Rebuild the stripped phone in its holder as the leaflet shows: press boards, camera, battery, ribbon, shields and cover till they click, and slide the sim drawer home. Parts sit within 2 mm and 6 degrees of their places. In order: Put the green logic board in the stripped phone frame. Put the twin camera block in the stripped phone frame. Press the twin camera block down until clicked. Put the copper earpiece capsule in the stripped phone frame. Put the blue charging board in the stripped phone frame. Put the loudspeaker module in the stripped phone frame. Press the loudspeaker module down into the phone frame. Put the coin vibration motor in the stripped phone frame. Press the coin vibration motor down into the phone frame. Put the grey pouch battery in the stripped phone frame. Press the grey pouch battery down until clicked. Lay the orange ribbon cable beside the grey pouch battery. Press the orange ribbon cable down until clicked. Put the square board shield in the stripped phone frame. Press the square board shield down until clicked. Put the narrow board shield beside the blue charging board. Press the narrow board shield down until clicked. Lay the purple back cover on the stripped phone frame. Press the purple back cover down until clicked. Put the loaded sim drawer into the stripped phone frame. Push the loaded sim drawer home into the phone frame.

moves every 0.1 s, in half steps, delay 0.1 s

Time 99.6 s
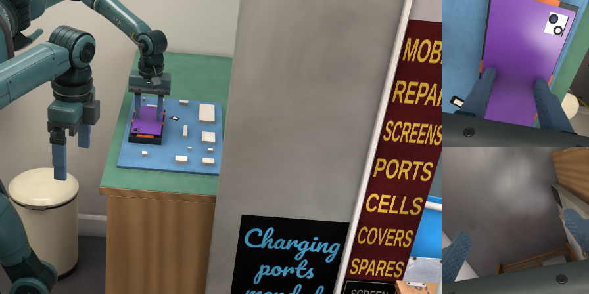C529 R449658508500600500516500599110e405615448 L473710659501600500400501500046e414633702

L500514500
L500520500
L500526500
L500532500
L500532500
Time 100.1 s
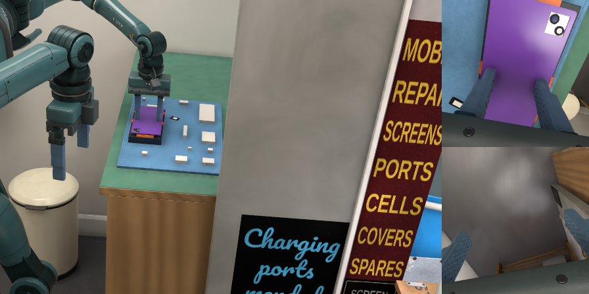C529 R448658508500600500516500599110e405615448 L473711659501600500400501500046e414633702

hold
hold
L500516500
L500498500
L503482500500488500500
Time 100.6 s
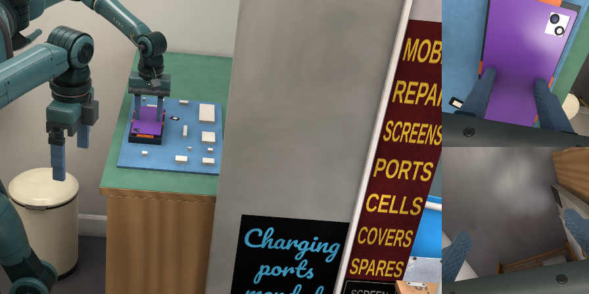C529 R449658508500600500517500599110e405615448 L473711659500600500400500500046e415633702

L506468503500472500497
L505474509500444500500
L509492513499418499496
L512502516500404500500
L515500516500400500500
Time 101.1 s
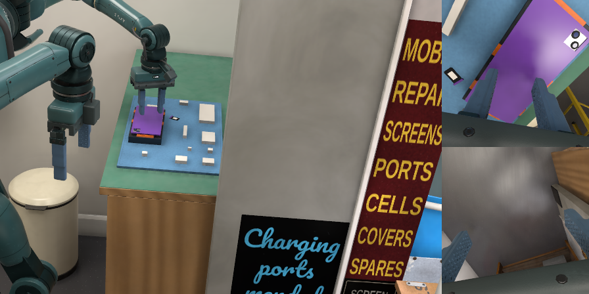C529 R449658508500600500516500599110e405615448 L474707662501600500412500453042e413633702

L512500516500398500500
L512500516500398500496
L512500516500398500500
L512500516500398500500
Re500502500 L513500515500398500500e506494497
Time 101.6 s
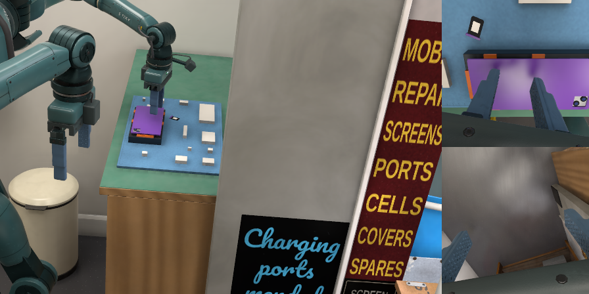C529 R449658508500600500516500599110e405615448 L478707666500600499486499401038e414633702

L513500515501398499497
L515500516501398499500
L512502516501398501500
L512500516500398500500
L512500516500398500496
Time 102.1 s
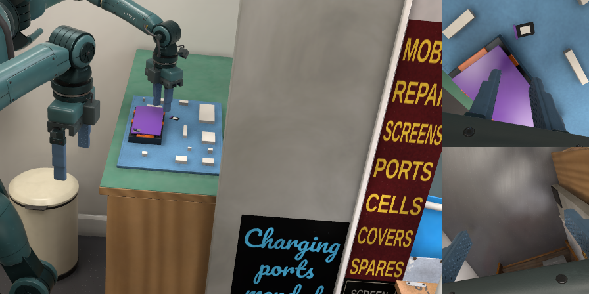C529 R449658508500600500517500599110e405615448 L481707670500600500573500431035e415632702

L513500518500398500500
L513500515500398500500
L513500515500398500500
L512500516500398500496
Re500502500 L512500516500398500500e509494498
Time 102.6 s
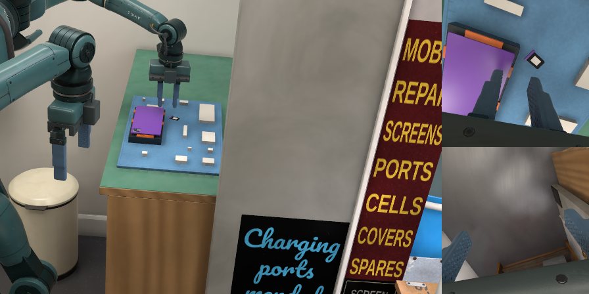C529 R449658508500600500516500599110e405615448 L485707674501600499598500520027e416633701

L512500516500404500500
L509498510500440500500
Re500498500 Le500510500
hold
Le497512500
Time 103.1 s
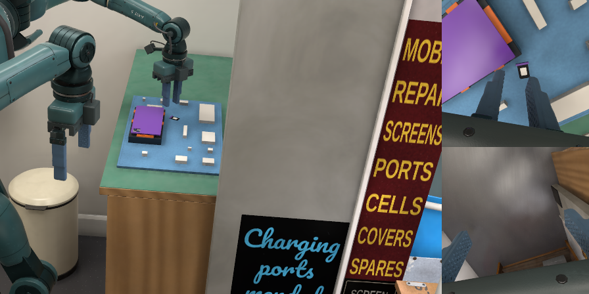C529 R449658508500600500517500599110e405615448 L487707677500600499573500568027e417633701

L501498499501500499500
Re501502499 L500500500e497514500
Le496516498
hold
Le496514498
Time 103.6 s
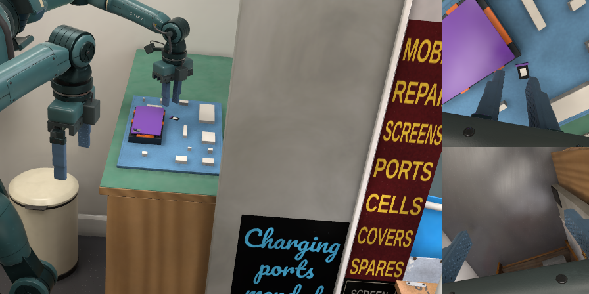C529 R449658508500600500516500599110e406616448 L487707677500600500573500568027e416636701

hold
L500500500e499512499
Le500520497
hold
Le499514499
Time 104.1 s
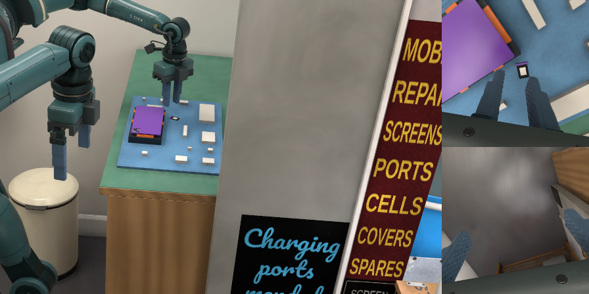C529 R449658508500600500516500599110e406616448 L487707677500600500573500568027e416640701

L501498499e496522498
Le497526497
Le497524497
Le499526496
L501500499e499534493
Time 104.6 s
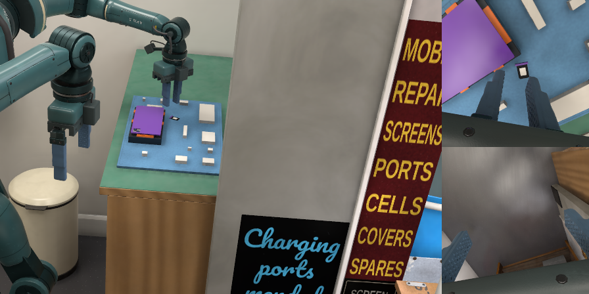C529 R449658508500600500517500599110e406616448 L487707677501600499573500569027e415645700

L504500504500474500500e502528493
L508500509500440500500
L510506508501438499500e504542486
L508516503501458499500e502592466
L501520504500478500500e500588465
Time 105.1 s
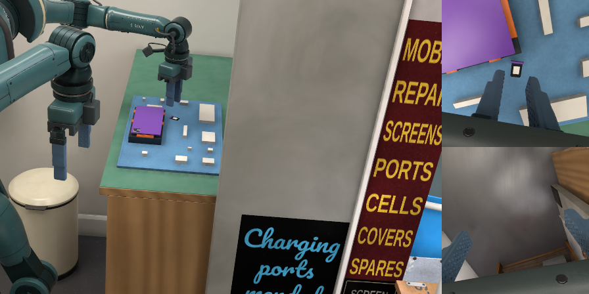C529 R449658508500600500516500599110e406616448 L488708678501600500545500590027e415653698

L498510504501490501500e500542482
hold
hold
hold
hold
L499522501497500500500
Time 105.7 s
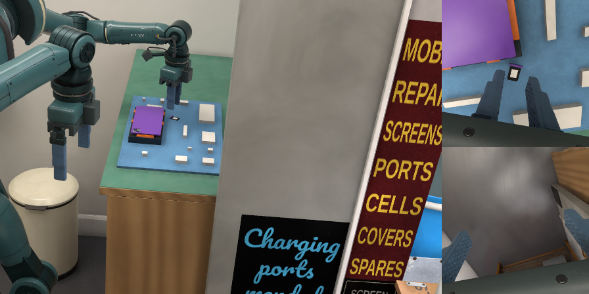C529 R449658508500600500517500599110e406616448 L488710679500600500538500593027e415665694

L497542503
L499548501
L500538500
L500520500
hold
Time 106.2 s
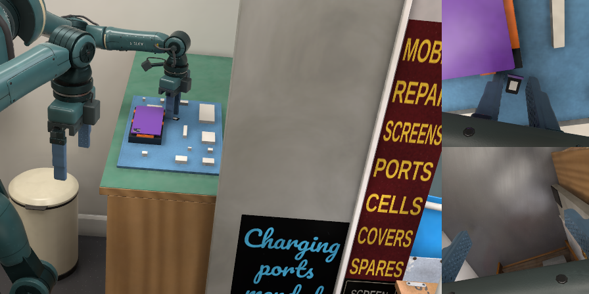C529 R449658508500600500516500599110e406616448 L488718679500600499538501593027e414667693

hold
L500500500
hold
hold
L500500500500500500486
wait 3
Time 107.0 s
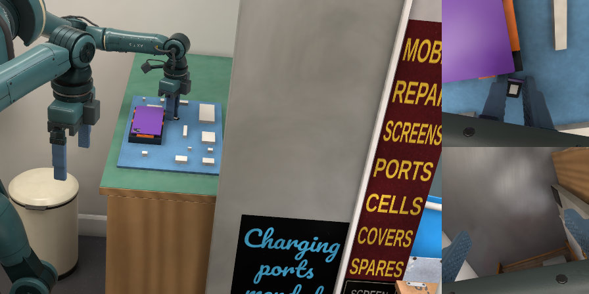C529 R449658508500600500516500599110e406616448 L488719679500600499538501593018e414668693

L500486500
L500462500
L497446497500518500500
L489446491500552500500
L482462486500580500500
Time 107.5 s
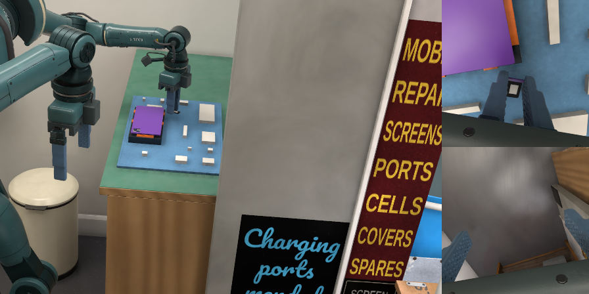C529 R449658508500600500516500599110e406616448 L488712679501600499543500591018e414665694

L480482483500596500500
L481496482500602500500
L480502481499606501500e488480511
L480500481499606501500e490482509
L480500481500606500500
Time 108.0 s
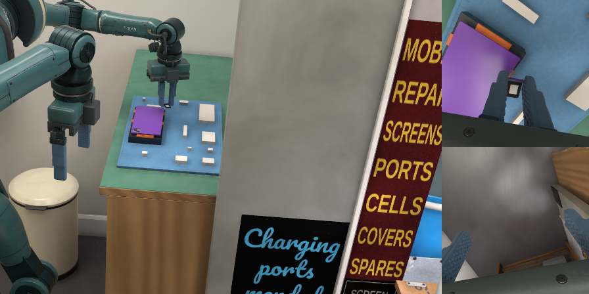C529 R449658508500600500516500599110e406616448 L483707675501600499597500526018e411657698

L480500481500608500500
L481500482500606500500
L481500482500606500500
L480500481500608500500
L480500481500608500500
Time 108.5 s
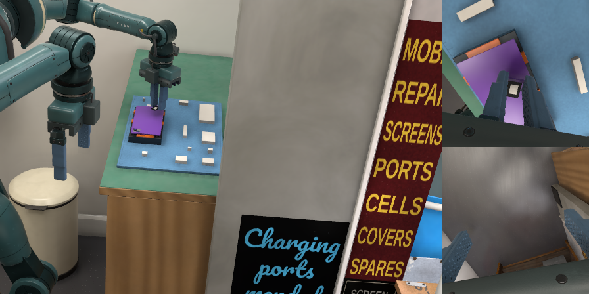C529 R449658508500600500516500599110e406616448 L477707670500600499574499433018e409650701

L478500482500606500500
L480500481499606501500
L480500481499606501500
L481500482500606500500
L481500482500606500500
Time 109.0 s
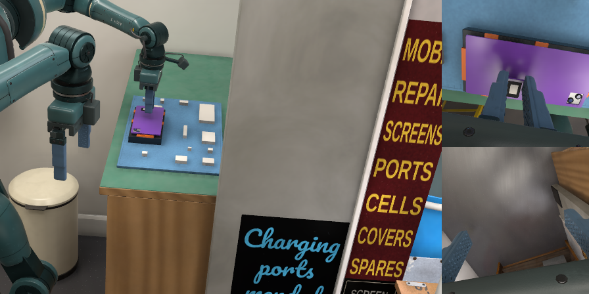C529 R449658508500600500516500599110e406616448 L472707664500600499484499401018e408642703

L480500481499608501500
L480500481499606501500
L481500482499606499500
L480500481499608499500
L478500482500608500500
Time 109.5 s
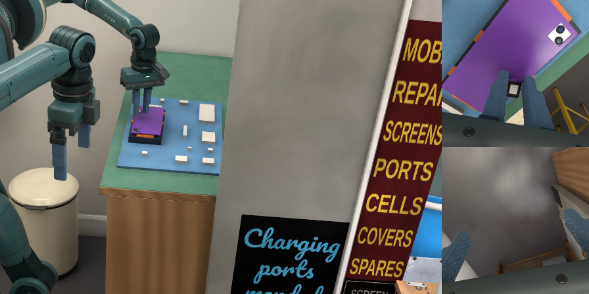C529 R449658508500600500516500599110e406616448 L467707659501600499409500459018e408635704

L478500482499606501500
L481500482499606501500
L480500481500606500500
L480500481500608500500
L481500482500606500500
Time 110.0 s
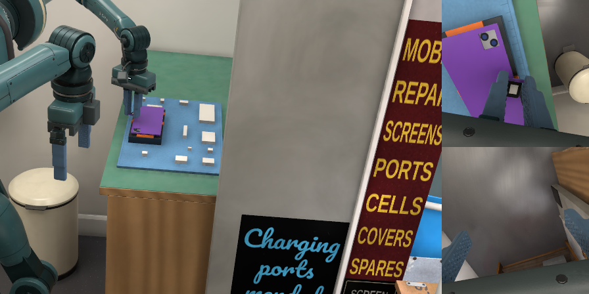C529 R449658508500600500516500599110e406616448 L461707654500600499416501555018e408631704

L481502482500604500500
L481504482500600500500
L484516485500578500500
L490532492500544500500
L497534497500518500500e493552498
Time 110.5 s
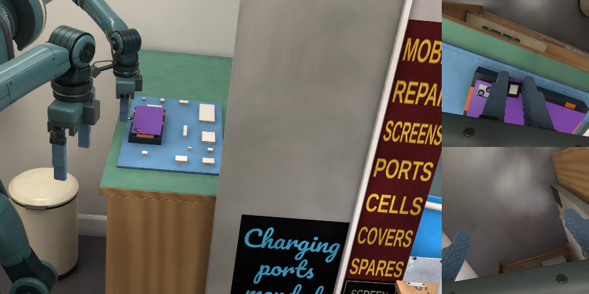C529 R449658508500600500516500599110e406616448 L456709649500600499491501600018e408632704

hold
L500504500
hold
L500500500500500500500
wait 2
L504500499500504500500
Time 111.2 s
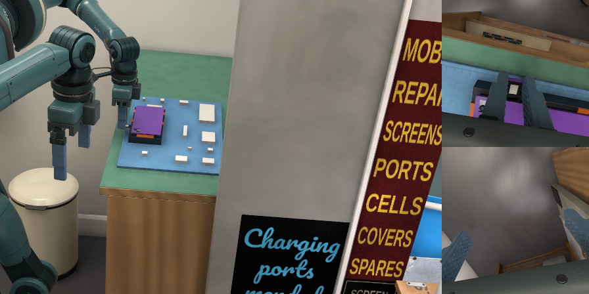C529 R449658508500600500516500599110e406616448 L456713649500600499499501600018e407639704

L510500499500508500500
L508500500
L506500500
L504502502
L506502500
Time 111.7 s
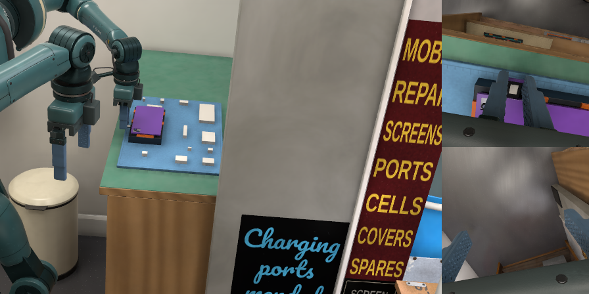C529 R449658508500600500516500599110e406616448 L457713649500600499503501600018e406643703

hold
L504502499
hold
L503500500
hold
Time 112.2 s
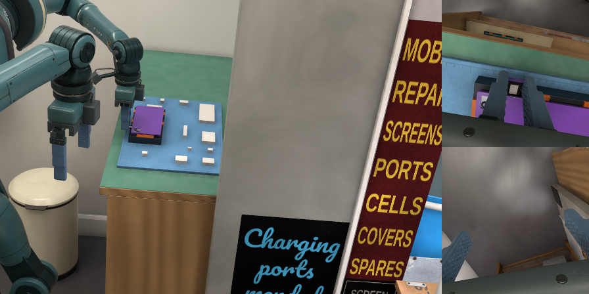C529 R449658508500600500517500599110e406616448 L458713649501600499503501600018e406645703

hold
hold
L503500500
L506500500
L506500500
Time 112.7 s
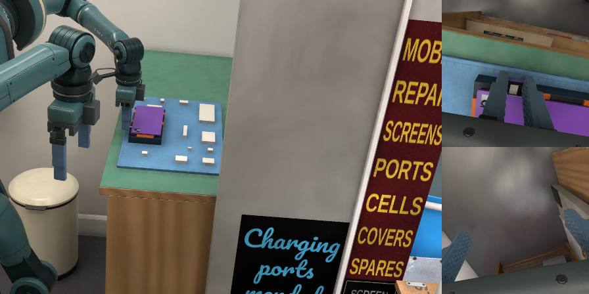C529 R449658508500600500516500599110e406616448 L459713649500600499503501600018e407646703

L506500500500502500510
L503500500500502500508
hold
hold
L497500500
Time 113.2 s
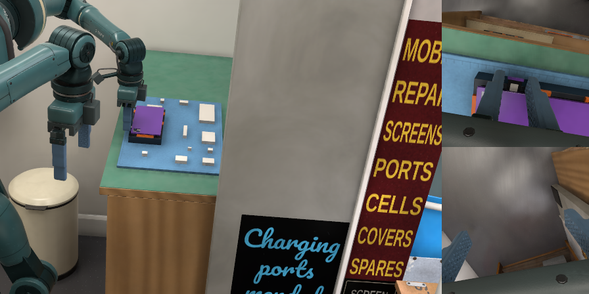C529 R449658508500600500516500599110e406616448 L460713649500600499504501600026e407647702

L483502499
L470502500
L477502499
L492500500
hold
